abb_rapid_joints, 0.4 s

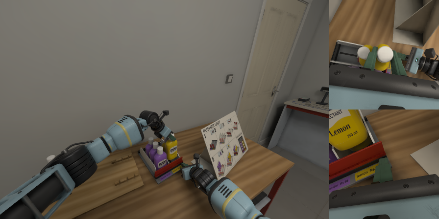R joints 77 0 -74 40 -143 13 23, 718 50 826, 73 51 -46, 57 -82 -2, 0. L joints 94 22 -62 57 -106 60 -13, 733 132 1002, 48 -43 -76, -65 -76 2, 31. Torso joints 458. Base. Head 15 23. Camera 170 23 1411, 89 24 -38, 26 -97 0
T_ROB_R: MoveAbsJ [77.1,0.1,-74.1,40.3,-143.1,12.9,22.8], vmax, fine, tool0;
T_ROB_R: g_MoveTo 0.0;
T_ROB_L: MoveAbsJ [94.0,21.6,-61.6,57.2,-105.7,60.5,-12.5], vmax, fine, tool0;
T_ROB_L: g_MoveTo 31.4;
Set_torso [457.7];
Set_base [0.0,0.0,0.0];
Set_head [14.9,22.5];

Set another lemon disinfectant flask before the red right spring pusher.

T_ROB_R: MoveAbsJ [77.4,-0.3,-75.4,39.0,-141.2,13.1,22.1], vmax, fine, tool0;
T_ROB_L: MoveAbsJ [90.5,21.6,-63.2,58.1,-108.8,56.0,-11.7], vmax, fine, tool0;
T_ROB_L: g_MoveTo 0.0;
Set_base [0.1,-0.1,0.0];
